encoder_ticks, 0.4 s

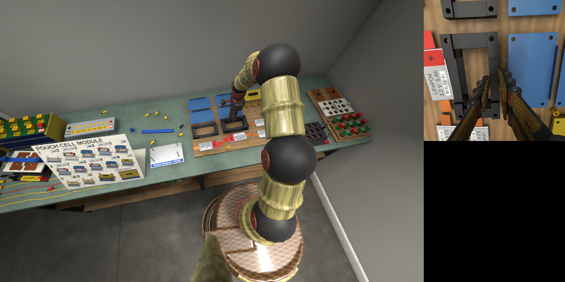R joints 1 32 28 85 0 34 82, 639 -13 64, 0 0 -100, 99 11 0, 17. Torso joints 271. Camera 44 185 942, 44 -4 -89, -9 -100 0
2063,2416,2371,3015,2051,2433,2983,17,271

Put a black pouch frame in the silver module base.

1992,2346,2368,3065,2050,2459,3055,9,271
